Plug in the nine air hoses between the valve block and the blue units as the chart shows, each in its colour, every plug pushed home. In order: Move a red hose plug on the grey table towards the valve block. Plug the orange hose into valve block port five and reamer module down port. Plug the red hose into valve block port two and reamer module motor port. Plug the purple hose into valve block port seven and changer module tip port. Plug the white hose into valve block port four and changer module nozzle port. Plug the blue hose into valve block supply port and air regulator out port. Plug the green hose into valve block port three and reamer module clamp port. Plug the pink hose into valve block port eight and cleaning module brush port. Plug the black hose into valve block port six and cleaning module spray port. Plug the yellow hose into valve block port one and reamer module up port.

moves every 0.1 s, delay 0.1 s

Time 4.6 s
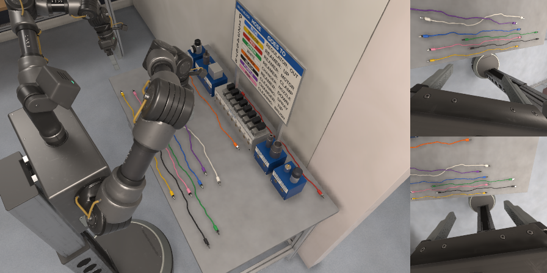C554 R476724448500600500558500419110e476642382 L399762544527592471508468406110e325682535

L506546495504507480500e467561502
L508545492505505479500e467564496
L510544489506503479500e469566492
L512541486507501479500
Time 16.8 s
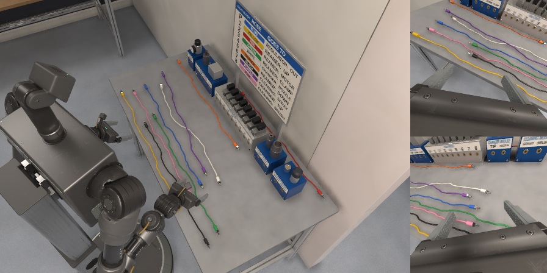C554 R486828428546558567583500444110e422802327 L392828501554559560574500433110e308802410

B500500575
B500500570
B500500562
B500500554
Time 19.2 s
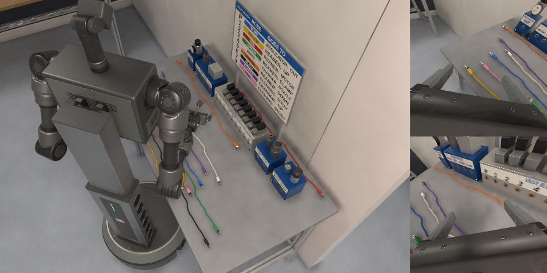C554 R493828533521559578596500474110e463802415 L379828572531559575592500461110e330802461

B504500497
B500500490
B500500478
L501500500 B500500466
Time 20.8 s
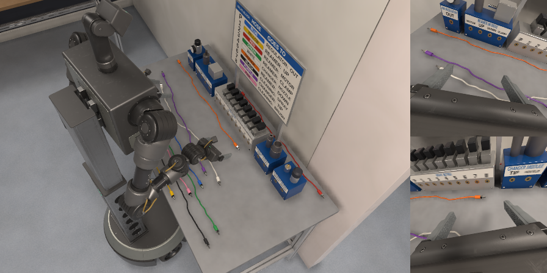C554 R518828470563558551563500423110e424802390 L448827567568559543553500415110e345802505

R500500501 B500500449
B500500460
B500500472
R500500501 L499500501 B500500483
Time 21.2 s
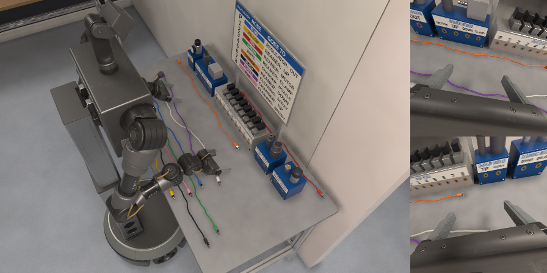C554 R518828454569558542552500415110e415802388 L462827560574559533541500409110e351802512

R500500502500499500500
R500500501 L499500501
R500500500
hold
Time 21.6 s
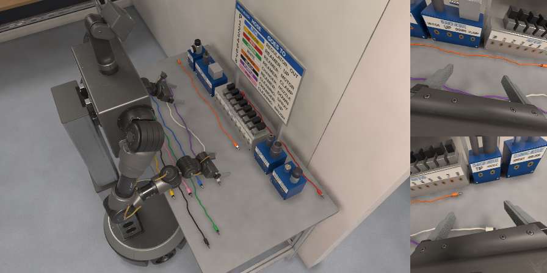C554 R518828452570558541551500414110e414802387 L464828559575559532539500408110e351802513

hold
B501500502
B508500513
B519501531
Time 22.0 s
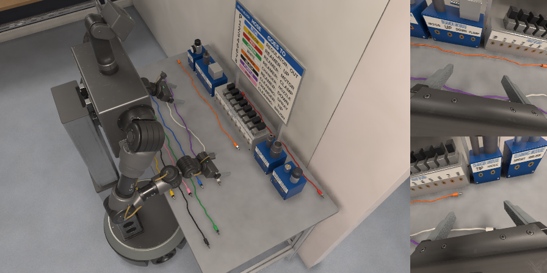C554 R518828454569558542552500415110e416802388 L463827560574558533540500408110e351802513

R502501502 B529501548
R504502504 L503502503 B535502557
B537502559
B534502555
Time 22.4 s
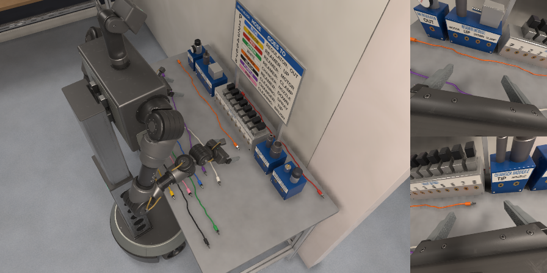C554 R531828480562558553565500424110e440802399 L459828576568559544554500416110e355802511

B525501541
B515500524
hold
R499499496
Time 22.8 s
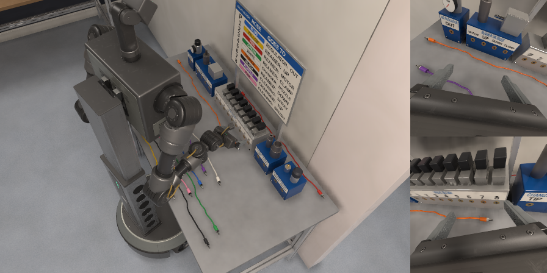C554 R535828494557559557571500429110e451802405 L456828584564559549561500421110e358802511

R499499497 L500499498
hold
hold
hold
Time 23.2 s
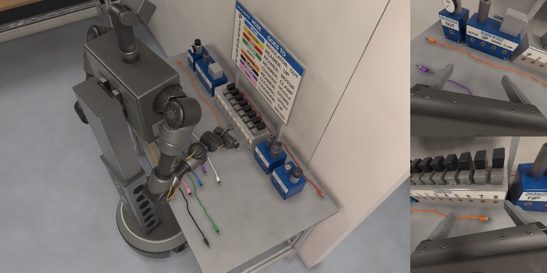C554 R535828493557558557571500429110e451802405 L456827583564559549561500421110e358802510

hold
hold
R504499491500502500460
R509498482500505500460
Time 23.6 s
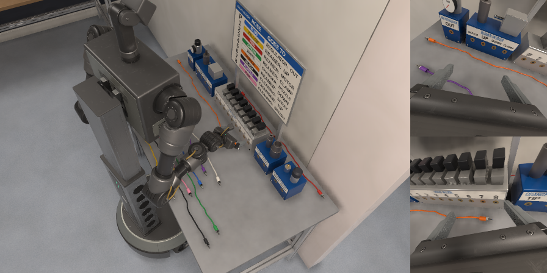C554 R536828492558558557570500429110e451802404 L456827583564559549561500421110e358802510

R514496471500509500460
R517496462500513501472
R521494452501515501500
R524494447502515501500
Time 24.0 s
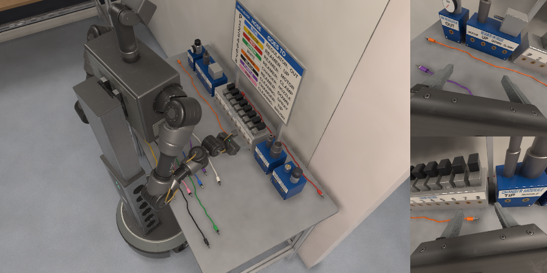C554 R542826478566559547558501418070e450799398 L456827583564559549561500421110e358802510

R526494445503515501500
R527493444503515499500
R526493444503515498500
R525493444503516497500
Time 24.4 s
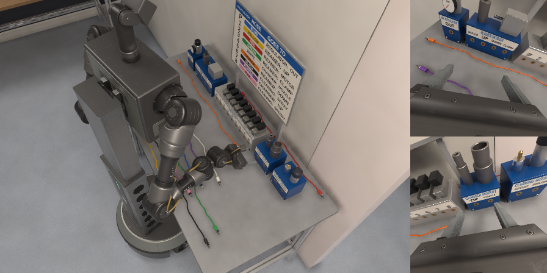C554 R553823455574557535540505408068e454791384 L456827583564559549561500421110e358802510

R526493444502517497500
R526493444501517498500
R526493444501517499500
R526493444501516500500
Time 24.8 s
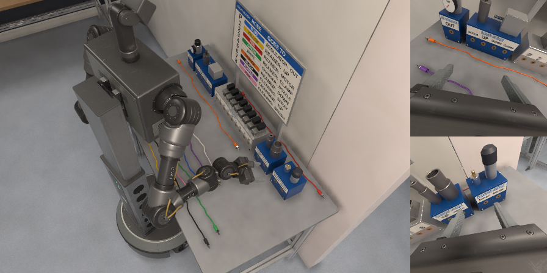C554 R564820433582554518518507402068e456786376 L456827583564559549561500421110e358802510

R524494447500517502500
R523494451499518504500
R522495460499519505500
R522496467499520506500
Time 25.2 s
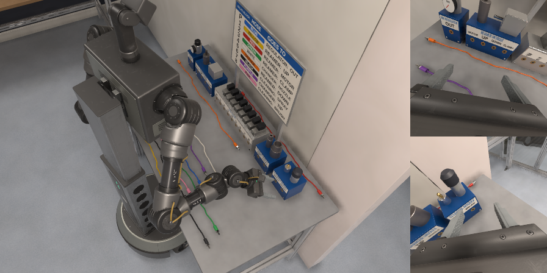C554 R573818413582558498493507400068e464783371 L456827583564558549561500421110e358802510

R523497475500520507500
R524498480501519508500
R526499487501518509500e542517516
R528499491502518510500e540531538
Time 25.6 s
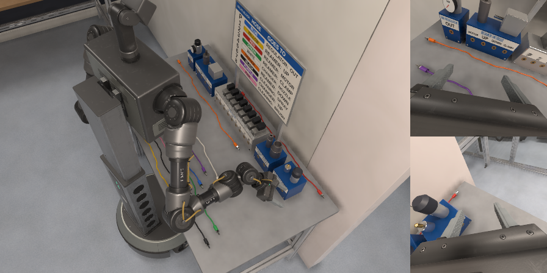C554 R582817405574565480470506405068e474787373 L456827583564559549561500421110e358802510

R529499497503518510500e542537552
R528500502504517510500
R527501509505517511500
R527500510505517511500
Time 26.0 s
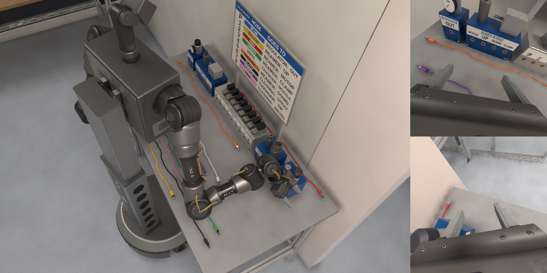C554 R595817404555577466444504417068e497800394 L456828583564559549561500421110e358802510

R527501511506516510500
R526501513507516510500
R526501515508516510500
R527501516509515509500
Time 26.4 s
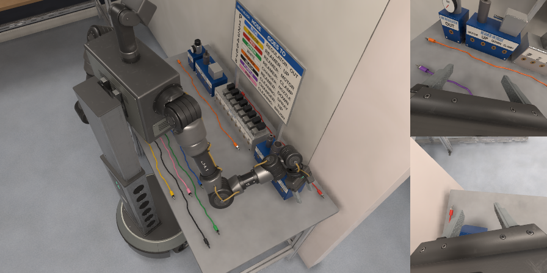C554 R606818409535587464426501433068e518798406 L456827583564559550561500421110e358802510

R529503517510514509500
R531506518511514509500
R533512519513513509500
R532519519514511508500
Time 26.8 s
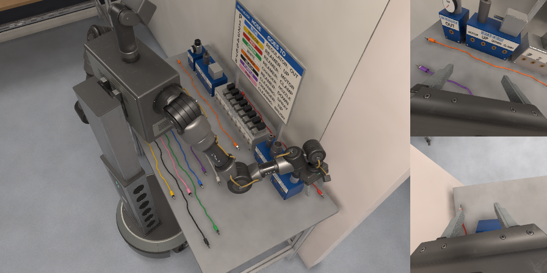C554 R618821417516595473414500449068e536791420 L456827583564559550561500421110e358802510

R528528519514507507500
R521535517514504507500
R512537513512501506500
R505534508510499504500
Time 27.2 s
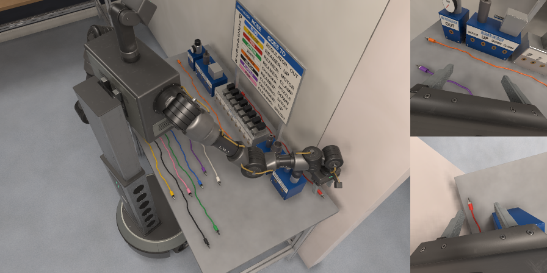C554 R627833423504599490410499456068e547782430 L456827583564559549561500421110e358802510

R501527505506498502500
R500519503504499500500
R500510501
hold
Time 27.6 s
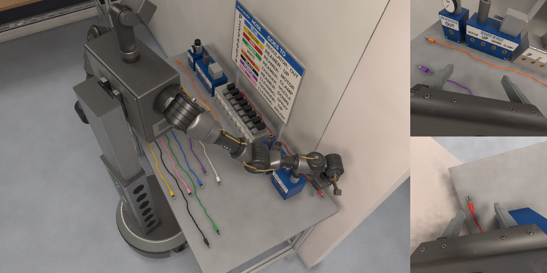C554 R627842425502600497411500454068e549781432 L456827583564559549561500421110e358802510

R500500500500500500500
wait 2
R499504501500500500506
R499508503
R498514505
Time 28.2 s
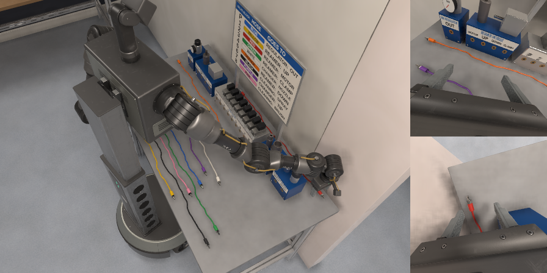C554 R627842425502600497411500454069e549781432 L456827583564559549561500421110e358802510

R498517505499500500500
R498518503
R499517501
R500515500
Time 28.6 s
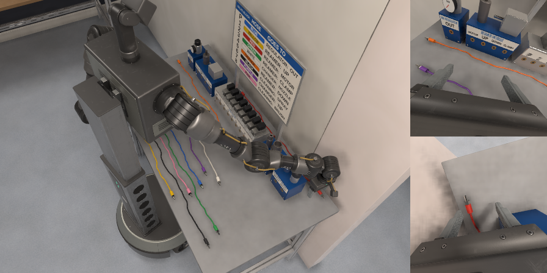C554 R627850427501600496411499454074e550780433 L456827583564559549561500421110e358802510

R500512500
R500509500
R500506500
hold
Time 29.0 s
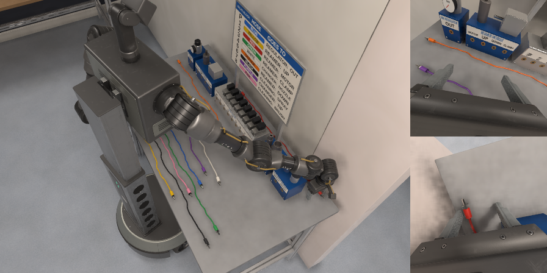C554 R627855427501600496411499454074e551779433 L456827583564559549561500421110e358802510

hold
hold
R500501501500500500460
R500501501500500500460
R499501500500500500460
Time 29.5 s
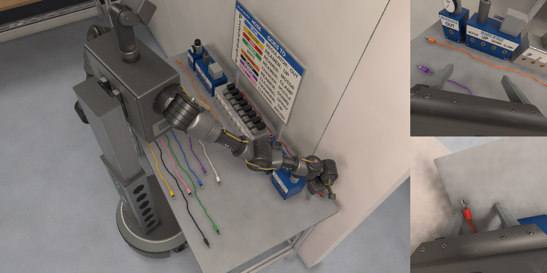C554 R627855427502600496411500454058e551778433 L456827583564559549561500421110e358802510

R499500499500500500460
R499501500500500500460
R500500500500500500470
hold
